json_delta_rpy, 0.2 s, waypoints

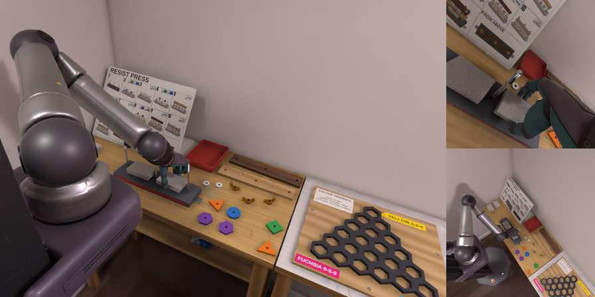R 434 26 51, 1 0 -100, 100 1 1, 52, tips 16 12 124, 24 80 125, 6 79 125, -10 43 56, -22 41 51. Base. Camera -204 -398 700, 77 30 -56, 41 -91 8

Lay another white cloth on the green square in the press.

{"arm": {"position": {"x": 0.1, "y": -0.2, "z": 0.5}, "grip": 0.57, "thumb": {"thumb_x": 0.0, "thumb_y": -2.0, "thumb_z": 0.0}, "index": {"index_x": 0.0, "index_y": 2.0, "index_z": 0.1}, "middle": {"middle_x": 0.1, "middle_y": 2.0, "middle_z": 0.0}, "ring": {"ring_x": 0.3, "ring_y": -0.6, "ring_z": 0.2}, "little": {"little_x": 0.4, "little_y": 0.0, "little_z": 0.0}}, "base": {"forward": -0.1, "left": 0.1, "turn_left": 0.0}}
